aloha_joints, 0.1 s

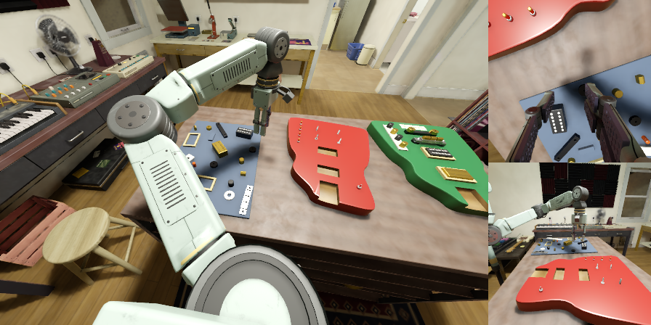R joints -50 107 77 92 71 102 65, 738 10 113, 0 0 -100, -93 37 0, 46. Torso joints 619. Base. Head 8 48. Camera 234 11 467, 66 9 -74, 14 -99 0
[-0.872, 1.873, 1.337, 1.604, 1.247, 1.783, 1.142, 0.38, 0.619, 0.000, 0.000, 0.000, 0.138, 0.838]

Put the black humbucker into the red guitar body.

[-0.882, 1.851, 1.393, 1.497, 1.300, 1.756, 1.182, 0.38, 0.618, 0.000, 0.000, 0.000, 0.138, 0.838]
